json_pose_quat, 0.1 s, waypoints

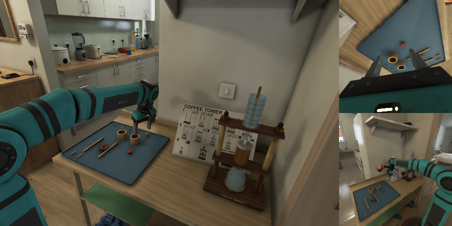R 569 -209 190, 17 15 -97, -68 74 -1, 72. Base. Camera -217 -338 676, 90 -1 -44, 1 -100 4
{"arm": {"position": [0.569, -0.209, 0.190], "rotation": [0.106, -0.361, 0.926, 0.038], "gripper": 0.072}, "base": [0.000, 0.000, 0.000]}

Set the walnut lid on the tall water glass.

{"arm": {"position": [0.593, -0.129, 0.141], "rotation": [0.127, -0.382, 0.914, 0.052]}}
